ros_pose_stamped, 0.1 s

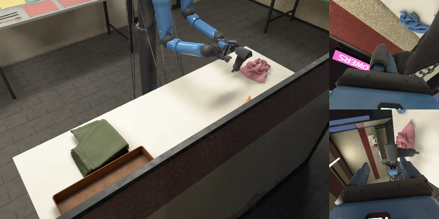R 542 -195 322, 53 79 -31, -17 -26 -95, 85. L 609 -63 229, 88 -46 -12, 38 83 -40, 8. Base. Camera 699 -1733 1246, -26 67 -69, 93 36 0
right_pose: {position: {x: 0.5421, y: -0.1946, z: 0.3217}, orientation: {x: -0.776, y: 0.233, z: -0.170, w: 0.560}}
right_gripper: {position: 0.0855}
left_pose: {position: {x: 0.6087, y: -0.0632, z: 0.2293}, orientation: {x: 0.024, y: 0.748, z: -0.290, w: 0.596}}
left_gripper: {position: 0.0082}
base: {forward: 0.0000, left: 0.0000, turn_left: 0.000}

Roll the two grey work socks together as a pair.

right_pose: {position: {x: 0.5421, y: -0.1947, z: 0.3216}, orientation: {x: -0.776, y: 0.233, z: -0.170, w: 0.560}}
left_pose: {position: {x: 0.6087, y: -0.0626, z: 0.2297}, orientation: {x: 0.023, y: 0.749, z: -0.290, w: 0.595}}
left_gripper: {position: 0.0000}
base: {forward: 0.0000, left: -0.0001, turn_left: 0.000}
